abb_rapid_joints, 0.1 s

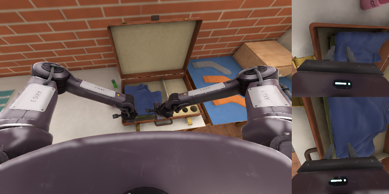R joints 75 37 -125 113 -29 -41 -127, 377 -76 65, 34 21 -92, 93 4 35, 42. L joints 78 20 -126 110 -57 -44 90, 369 92 64, 35 6 -93, 93 4 36, 36. Torso joints 839. Base. Camera 122 -3 752, 48 -2 -88, -4 -100 0
T_ROB_R: MoveAbsJ [75.0,36.7,-125.1,113.4,-28.5,-40.6,-127.1], vmax, fine, tool0;
T_ROB_R: g_MoveTo 41.7;
T_ROB_L: MoveAbsJ [78.2,20.3,-126.0,109.6,-57.3,-44.3,90.2], vmax, fine, tool0;
T_ROB_L: g_MoveTo 35.5;
Set_torso [838.6];
Set_base [0.0,0.0,0.0];

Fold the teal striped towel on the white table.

T_ROB_R: MoveAbsJ [77.4,37.9,-122.2,116.6,-36.3,-38.7,-122.0], vmax, fine, tool0;
T_ROB_R: g_MoveTo 44.7;
T_ROB_L: MoveAbsJ [80.0,21.5,-123.1,113.0,-62.7,-41.2,93.2], vmax, fine, tool0;
T_ROB_L: g_MoveTo 45.5;
Set_base [-0.2,0.3,0.0];
